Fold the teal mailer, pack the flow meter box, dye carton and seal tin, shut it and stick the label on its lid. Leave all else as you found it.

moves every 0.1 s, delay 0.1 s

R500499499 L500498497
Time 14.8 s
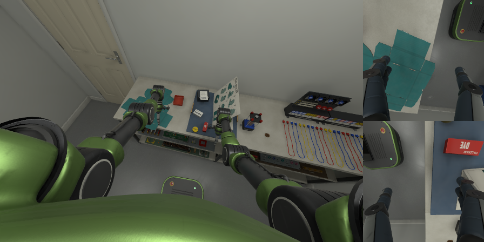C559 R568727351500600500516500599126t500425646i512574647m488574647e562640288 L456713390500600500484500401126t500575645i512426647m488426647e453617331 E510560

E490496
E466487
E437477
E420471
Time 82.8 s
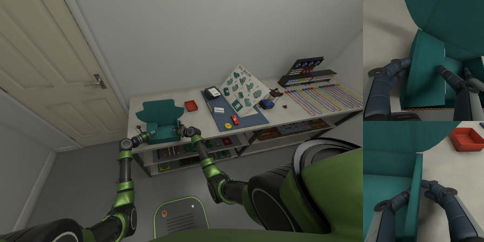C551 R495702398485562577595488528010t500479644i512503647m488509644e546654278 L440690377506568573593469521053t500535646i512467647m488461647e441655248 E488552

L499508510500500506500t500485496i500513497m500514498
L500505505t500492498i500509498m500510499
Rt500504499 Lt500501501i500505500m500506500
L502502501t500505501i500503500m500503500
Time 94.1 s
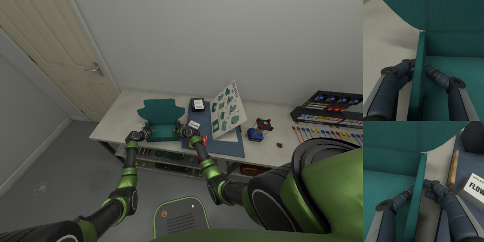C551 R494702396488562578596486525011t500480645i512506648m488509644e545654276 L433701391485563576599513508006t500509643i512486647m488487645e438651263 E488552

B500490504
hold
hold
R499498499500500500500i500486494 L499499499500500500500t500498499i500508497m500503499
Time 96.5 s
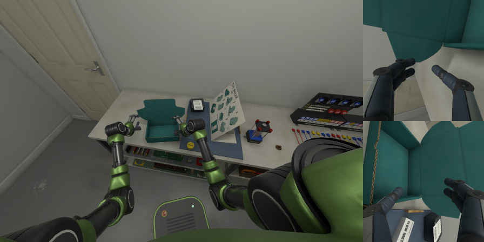C551 R489671380438543565484411543083t500449645i512550646m488549647e547655272 L418670388516537591497593463033t500526646i512475647m488475646e435651263 E488552

R519509500512457466500 L482511475489535533500
R524513504510457465500 L485509478490527524500
R528516509509457464500 L490506485493518515500
R532518514507457464500 L496503492496509508500
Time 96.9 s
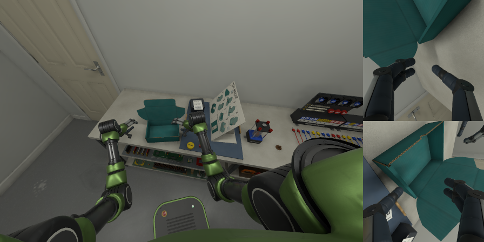C551 R495674380432563538434425506083t500449645i512550646m488549647e545653281 L412675380533558575446576465033t500526646i512475647m488475646e433650266 E488552

R535519518505457464500
R537519522504457463500
R538519526503457463500
R537518530502458463500 L500499499
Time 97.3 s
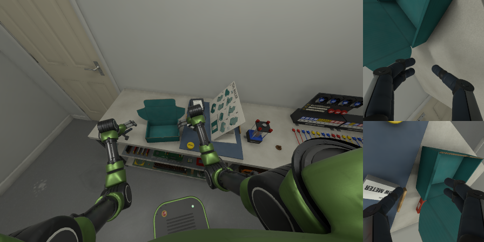C551 R507682385452587512417460460083t500449645i512550646m488549647e542649291 L411676378535563570438571467033t500526646i512475647m488475646e432649266 E488552

R534517531502460465500
R527514527501467471500
R519510520501475479500
R510505512501486488500
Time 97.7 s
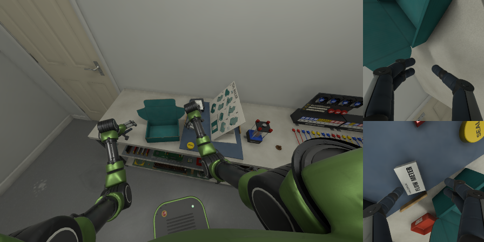C551 R520689396491600499437493422083t500449645i512550646m488549647e539644301 L411676378535563570438571467033t500526646i512475647m488475646e432649266 E488552

hold
hold
hold
R500503499501499501500t500505500i500495500m500496500
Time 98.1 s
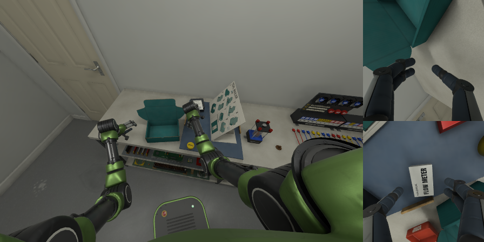C551 R523690399502600499447500415083t500449645i512550646m488549647e538643302 L411676378535563570438571467033t500526646i512475647m488475646e432649266 E488552

R501507500m500495500
R502513500501498501500t500505500i500494500m500495500
R502517500501498501500t500505500i500495500m500495500
R502520500t500505500i500495500m500495500
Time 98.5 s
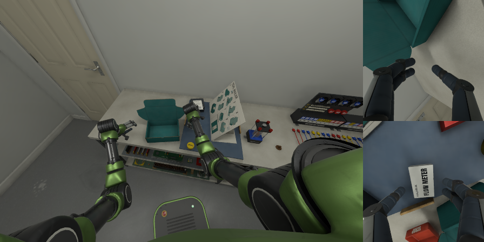C551 R523692400501600500448500414074t500454645i512545646m488545647e539644302 L411676378535563570438571467033t500526646i512475647m488475646e432649266 E488552

R502520500t500505500i500495500m500495500
R501517500t500505500i500495500m500495500
R500513499t500505500i500495500m500495500
R500507499t500505500i500495500m500495500
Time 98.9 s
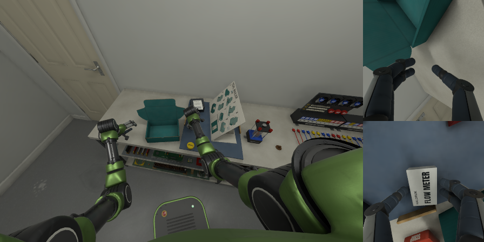C551 R523700400500600500449500414063t500460645i512539646m488540647e539644301 L411676378535563570438571467033t500526646i512475647m488475646e432649266 E488552

Rt500505500i500495500m500495500
Rt500505500i500495500m500495500
Rt500501500i500495500m500495500
Rt500501500i500499500m500499500
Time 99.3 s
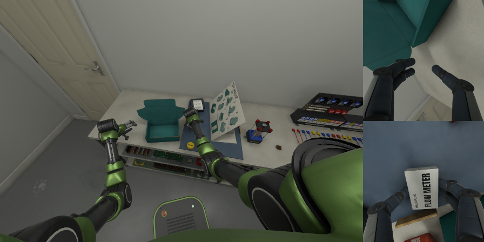C551 R523702400500600500449500414052t500465646i512534647m488534647e539644301 L411676378535563570438571467033t500526646i512475647m488475646e432649266 E488552

R501498499t500505499i500497499m500497499
R501493499t500510498i500495499m500495499
R500487498t500510498i500494499m500494499
R499477498i500493499m500493499
R497469496500499500500
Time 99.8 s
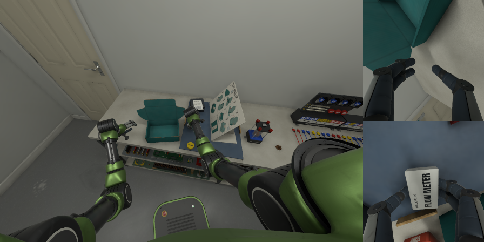C551 R523700400500600501449500414050t500466645i512534646m488534646e539644301 L411676378535563570438571467033t500526646i512475647m488475646e432649266 E488552

R490463490501496498500
R479461483502493497500
R463465475502489497500
R450469472503485497500
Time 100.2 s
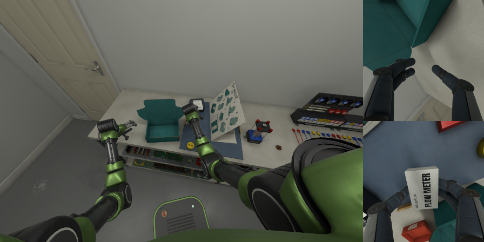C551 R520688397502600502453502412050t500466645i512534646m488534646e538645299 L411676378535563570438571467033t500526646i512475647m488475646e432649266 E488552

R439479472503481499500
R433487476502480501500
R429494481501480503500
R429499485501481503500
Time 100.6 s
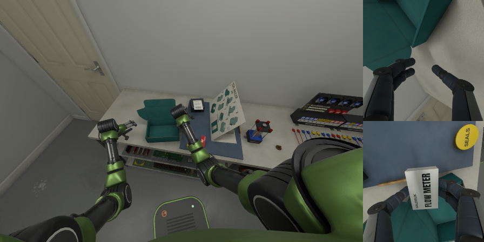C551 R503680389503600506469506405050t500466645i512534646m488534646e533647293 L411676378535563570438571467033t500526646i512475647m488475646e432649266 E488552

R428503490500482503500
R428506494499483503500
R428507498497486502500
R432507501496489500500
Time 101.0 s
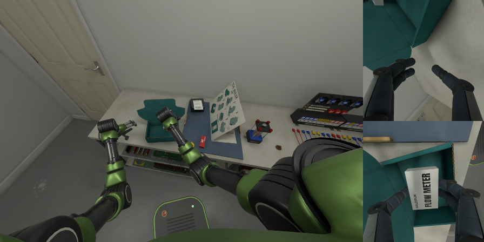C551 R474681384499600506495506400050t500466645i512534646m488534646e524644295 L411676378535563570438571467033t500526646i512475647m488475646e432649266 E488552

R445504504496492499500
R460502504497495499500
R479500503
R492499501500499500500
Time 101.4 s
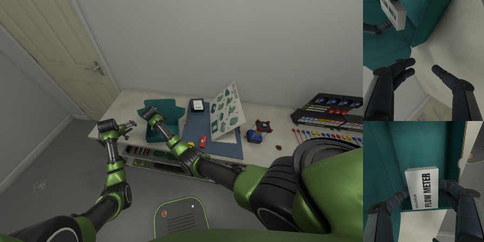C551 R453683384500600501506501400050t500466645i512534646m488534646e512634302 L411676378535563570438571467033t500526646i512475647m488475646e433649266 E488552

hold
hold
hold
hold
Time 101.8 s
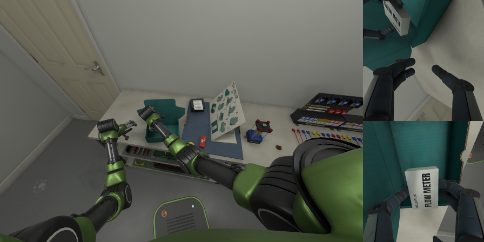C551 R450683385500600501507501400050t500466645i512534646m488534646e510633303 L411676378535563570438571467033t500526646i512475647m488475646e432649266 E488552

hold
R502499499
hold
R502498500
R502498500
hold
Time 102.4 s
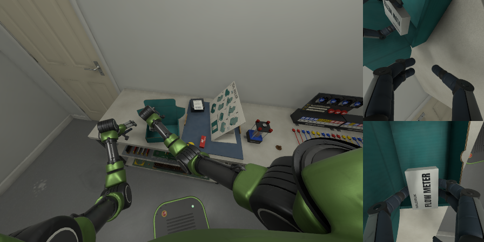C551 R451683385500600501507501400050t500466645i512534646m488534646e511633303 L411676378535563570438571467033t500526646i512475647m488475646e433649266 E488552

hold
R501502498
R501507498499500500500
R501517497
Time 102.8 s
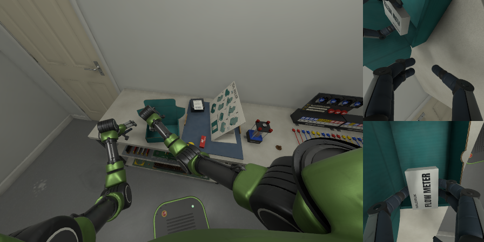C551 R451683385500600501507501400050t500466645i512534646m488534646e511633303 L411676378535563570438571467033t500526646i512475647m488475646e433649266 E488552

R500525497
R501533498500499500500
R501536498
R501533499
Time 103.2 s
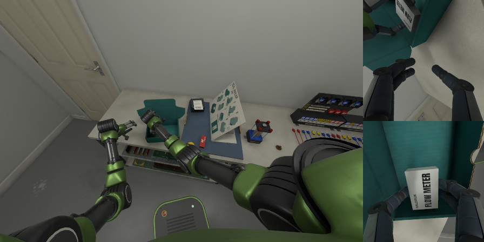C551 R451693384500600500508500400050t500466645i512534646m488534646e511633303 L411676378535563570438571467033t500526646i512475647m488475646e433649266 E488552

R501526499
R501517499
R501510499
R501504499
